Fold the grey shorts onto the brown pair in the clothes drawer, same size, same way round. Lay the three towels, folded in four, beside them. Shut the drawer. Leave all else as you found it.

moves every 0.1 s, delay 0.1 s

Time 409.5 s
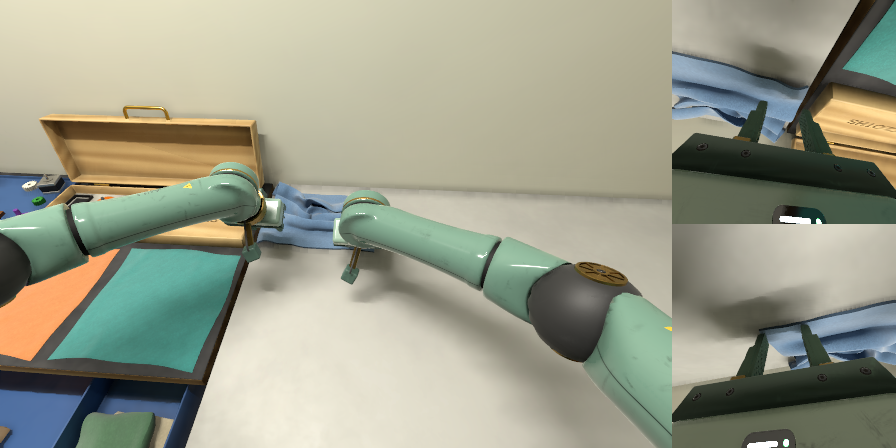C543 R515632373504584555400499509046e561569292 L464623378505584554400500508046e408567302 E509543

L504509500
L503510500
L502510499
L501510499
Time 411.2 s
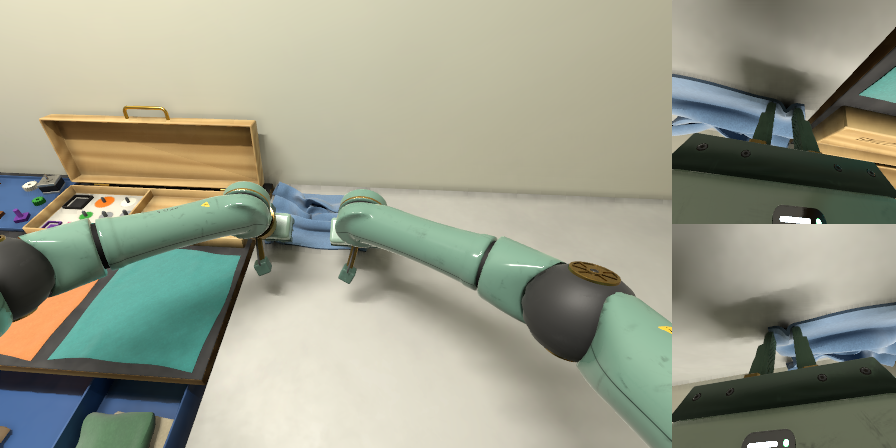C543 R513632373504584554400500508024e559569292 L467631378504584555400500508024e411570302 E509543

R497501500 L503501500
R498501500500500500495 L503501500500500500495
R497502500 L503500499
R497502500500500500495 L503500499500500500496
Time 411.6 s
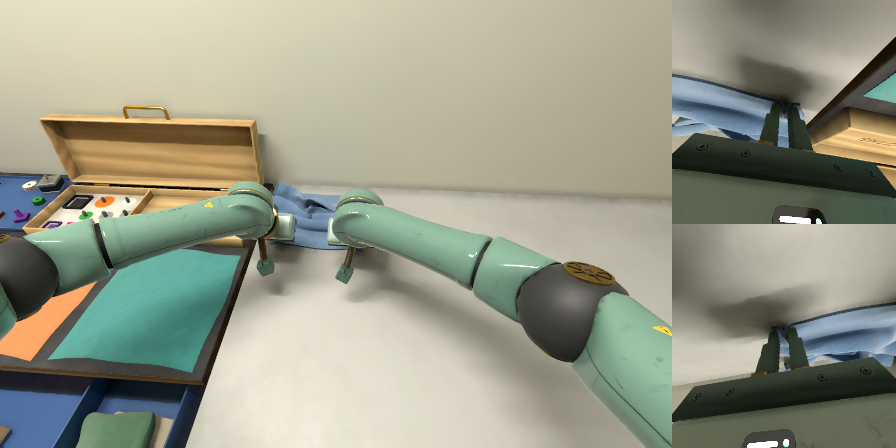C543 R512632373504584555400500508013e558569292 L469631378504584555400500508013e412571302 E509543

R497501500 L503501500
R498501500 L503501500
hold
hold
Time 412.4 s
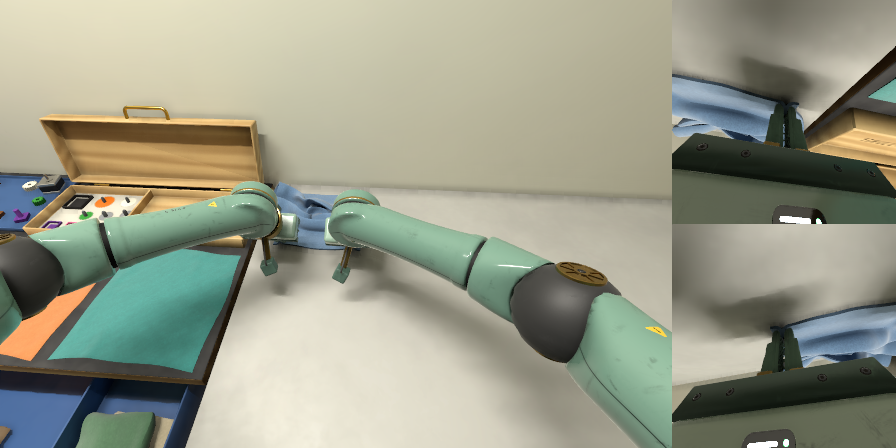C543 R511632373504584555400500508004e557569292 L470631378504584554400500508004e413571303 E509543

R500491495498500500500 L500491496499500500500
R501481491496500500500 L501481491497500500500
R502474488496500500500e516486505 L502475487496501500500
R503474486496500500500 L502475485496500501500e493484503
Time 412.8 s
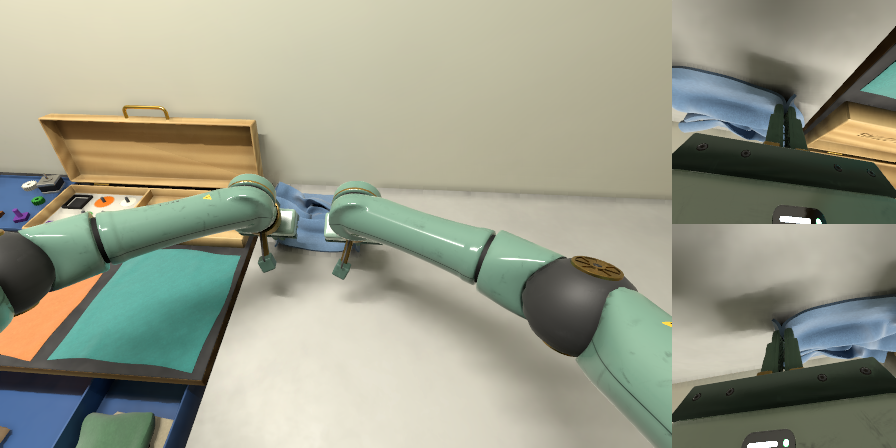C544 R511625370504586552400500508004e562566293 L470624374505586551400500509004e410568303 E509543

R504475484496500500500 L503476483496500501500
R504475482495500500500 L504476481496500500500
R505474480495500500500 L505475479496500500500
R506474478496500500500 L506475478495500501500
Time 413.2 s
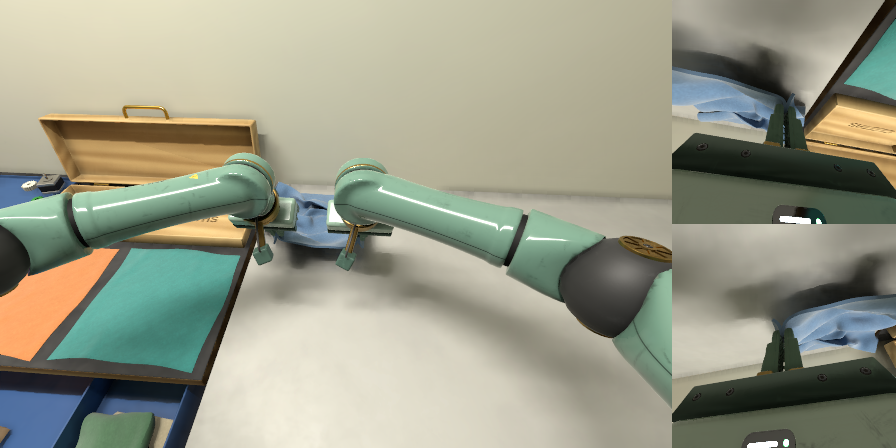C544 R513614362503589546400500508004e569561294 L472614366504588547400500509004e407562303 E509543

R507474476496500500500 L507475475495500501500
R508474474496501500500 L508474473496500500500
R509474471495501500500 L508474471496500500500
R509475469495500500500 L509475469495500501500
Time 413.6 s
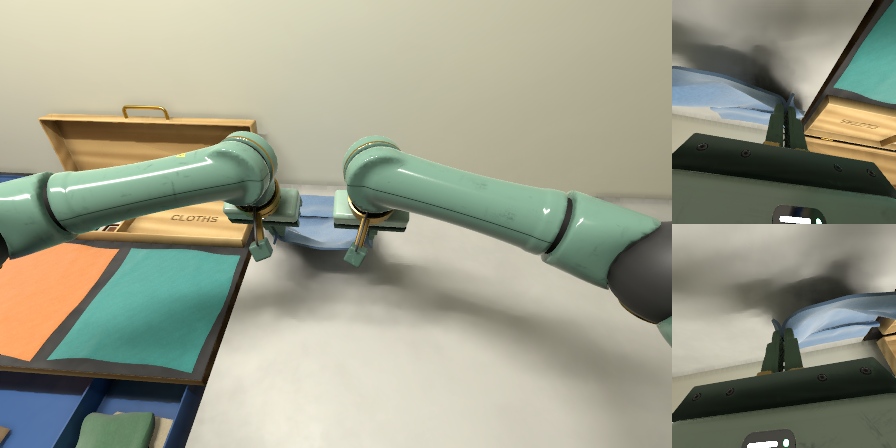C544 R517602350503591541400500508004e578555293 L475602353504591541400500509004e406556304 E509543

R510474467495500500500 L510474467495500501500
R512474465495500500500 L512474465496500501500
R512474463495500500500 L512474463496499501500
R513474461496500500500 L513474461495499500500
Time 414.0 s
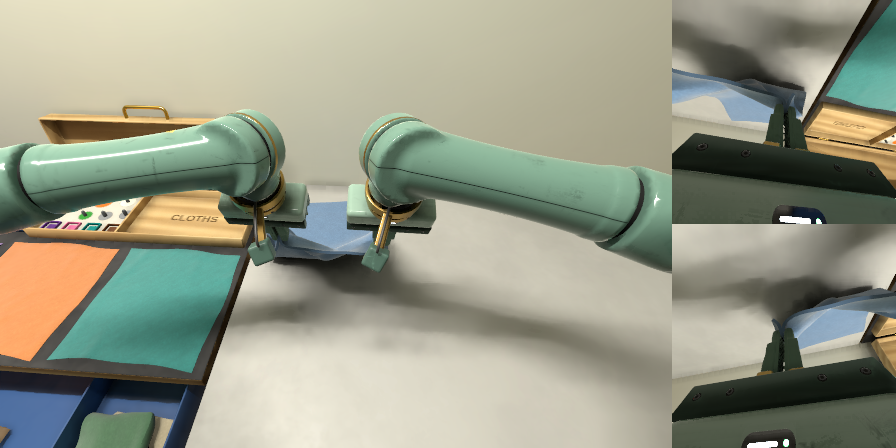C544 R521593337502593536400499508004e588547292 L480592340503593536400500508004e407547306 E509543

R514474458496500500500 L514474458495500500500
R514476459495500500500 L513475459496500501500
R509484473 L508484473497500501500
hold
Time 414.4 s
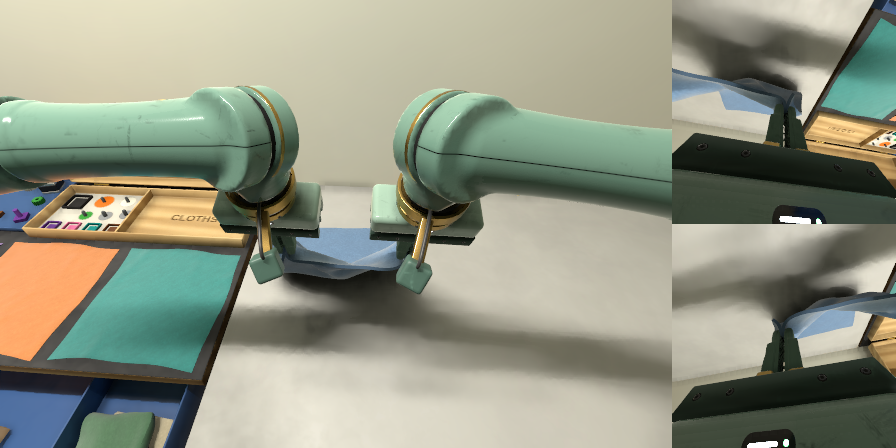C543 R526583322502595532400499508004e595537289 L484583325503595532400500508004e411536308 E509543

hold
hold
hold
R501496498e500489499 L501496498e500491498
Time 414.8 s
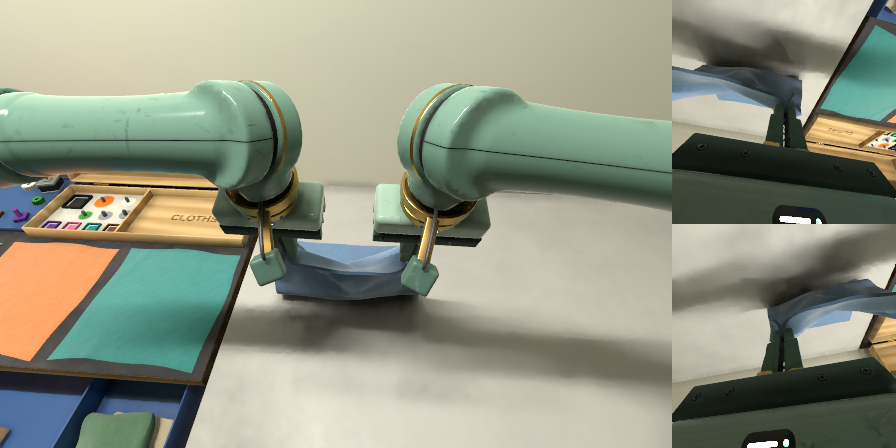C544 R526583321502595531400500508004e595536289 L485583325503595531400500508004e411536308 E509543

R500491499e499475496 L500491499e500479496
R500483499e498465493 L500483499e499469494
R500477498e498461492 L500477498e500465492
R500475498e497463492 L500476498501500500500e500466492
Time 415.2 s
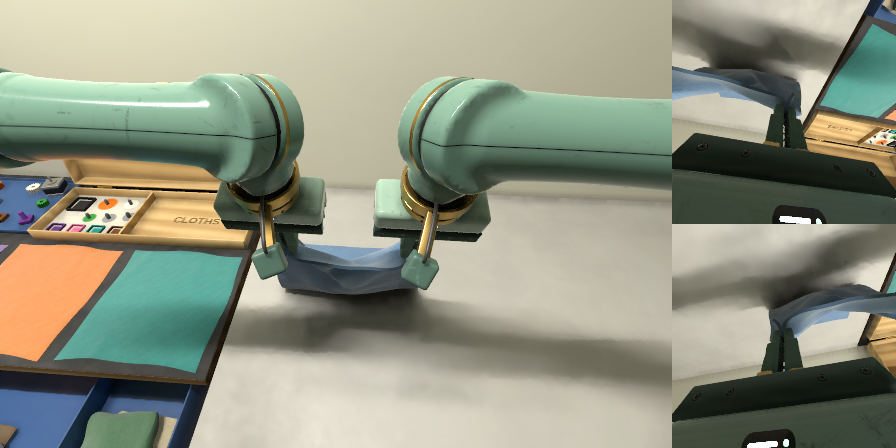C544 R526582323502595531400500508004e595527288 L485581327503595531400500508004e412529308 E509543

R500480499e497471493 L500480499e500473493
R500480500e497473493 L500480500e500474493
R500478500e497471493 L500478500e500472493
R500477499e497470493 L500477499e501471493
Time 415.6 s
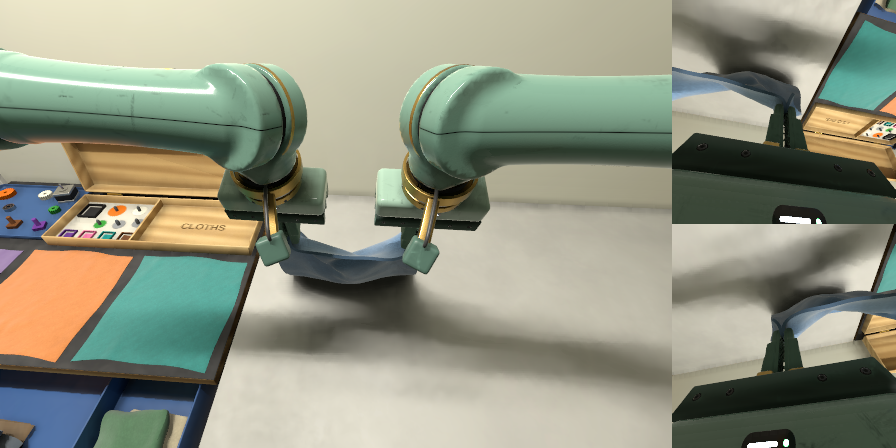C544 R527581327502595531400500508004e595523288 L486581330503595532400500508004e412526308 E509543

R500476499e497470493 L500477499e501471493
R500481500e497476495 L500481500e501476495
R500481500e497476495 L500481500e500476495
R500478500e497473494 L500478500e501474495
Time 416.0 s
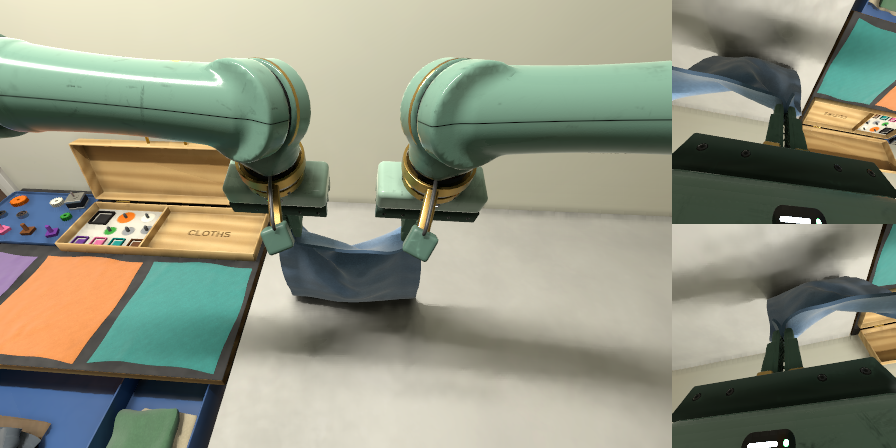C544 R527581330502595531400500508004e594521288 L486581333503595532400500508004e413523308 E509543

R500479499e497473495 L500479499e501474495
R500481499e497474495 L500481499e501474495
R500485500e497477496 L500485500499500500500e501476496
R501491500e497483498 L500491500e501483497
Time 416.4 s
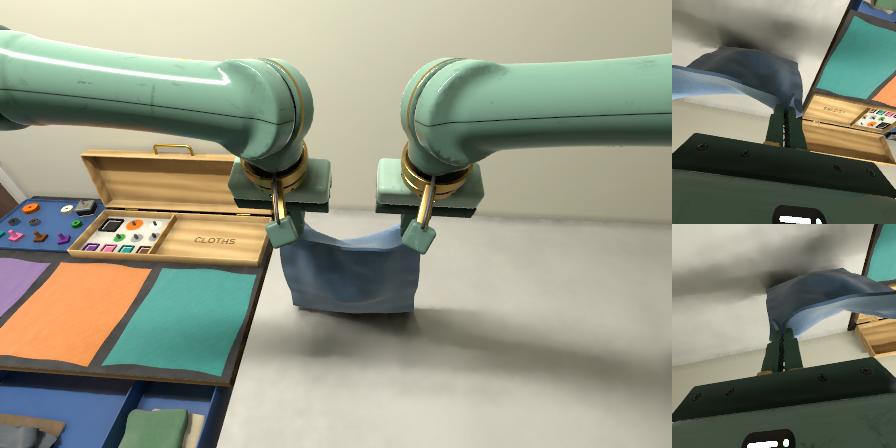C543 R528583333502595531400500508004e593520289 L487583336503595531400500508004e414523309 E509543

R500497500e498491499 Le501491498
hold
L500499500
hold
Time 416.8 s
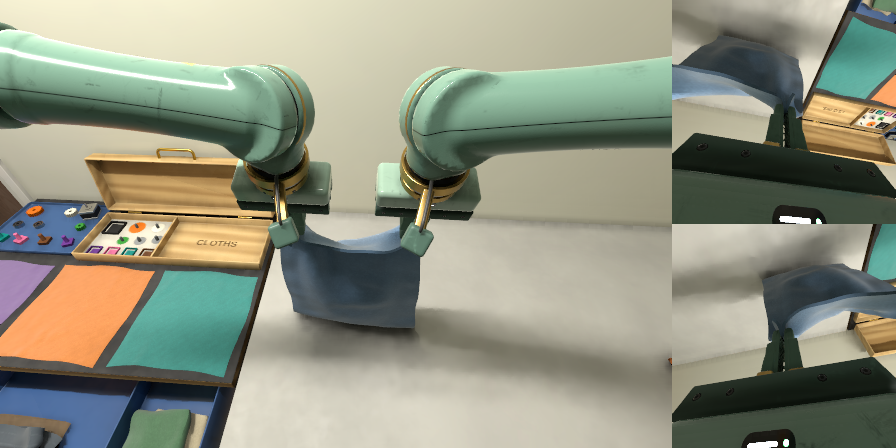C544 R528584333502595531400500508004e593518289 L486584336503595531400500508004e414521309 E509543

hold
hold
R502493491498500500500 L501493491498500500500
R503487481496501500500 L502487482496500501500
